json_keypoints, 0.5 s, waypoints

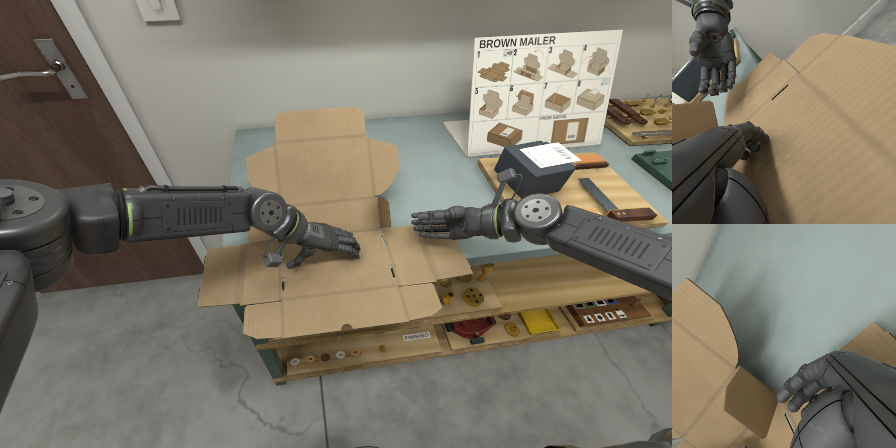R 523 -236 85, 16 99 -7, 63 -15 -76, 48, tips 13 9 105, 18 70 105, 3 70 105, -10 70 102, -23 72 92. L 498 -36 -3, 1 -2 -100, -5 100 -2, 81, tips 13 32 88, 18 -110 89, 3 -112 90, -11 -111 88, -26 -106 69. Base. Head -8 49. Camera 127 -12 545, 65 -9 -75, -13 -99 0
{"right": {"points": [503.7, -354.6, 93.0, 501.1, -231.1, 110.7, 544.2, -241.6, 59.0], "thumb": [12.9, 9.1, 104.7], "index": [17.6, 69.6, 105.4], "middle": [3.3, 70.1, 105.2], "ring": [-10.5, 70.2, 101.9], "little": [-22.9, 72.2, 91.8]}, "left": {"points": [496.7, -33.2, 117.1, 495.3, 14.5, -4.0, 500.8, -85.9, -1.8], "thumb": [12.5, 31.5, 88.3], "index": [17.8, -109.9, 89.5], "middle": [3.4, -111.6, 90.2], "ring": [-10.7, -110.8, 88.1], "little": [-26.0, -105.6, 69.3]}, "base": [0.0, 0.0, 0.000], "head": [-0.134, 0.850]}

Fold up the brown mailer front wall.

{"right": {"points": [458.1, -363.7, 114.9, 450.5, -239.2, 107.0, 507.6, -257.6, 71.0], "thumb": [12.9, 8.9, 104.7], "index": [17.4, 69.7, 105.4], "middle": [3.3, 71.1, 105.2], "ring": [-10.5, 70.3, 101.9], "little": [-22.9, 73.2, 91.8]}, "left": {"points": [496.7, -33.1, 108.1, 496.1, 16.0, -12.3, 500.5, -84.5, -11.4], "thumb": [4.9, 24.5, 92.8], "index": [17.9, -109.9, 89.5], "middle": [3.3, -92.5, 98.3], "ring": [-10.6, -110.3, 88.7], "little": [-26.4, -105.7, 69.0]}, "base": [0.2, 0.0, 0.000]}
